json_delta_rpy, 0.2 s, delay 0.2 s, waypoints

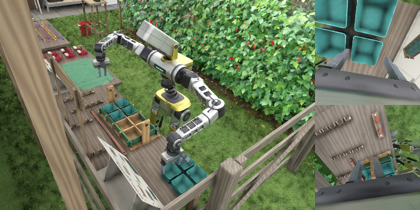R 360 -347 243, 0 0 -100, -98 21 0, 28. L 424 492 97, 0 0 -100, 100 -6 0, 95. Base. Camera 993 1016 1105, -52 -60 -61, -78 63 4

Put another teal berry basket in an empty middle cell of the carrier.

{"right": {"position": {"x": -0.5, "y": -0.2, "z": 0.1}, "rotation": {"roll": 0.0, "pitch": 0.0, "yaw": -0.1}}, "left": {"position": {"x": -3.1, "y": -1.0, "z": -30.7}, "rotation": {"roll": 0.0, "pitch": -0.1, "yaw": 0.1}}, "base": {"forward": 0.4, "left": 0.1, "turn_left": 0.0}}
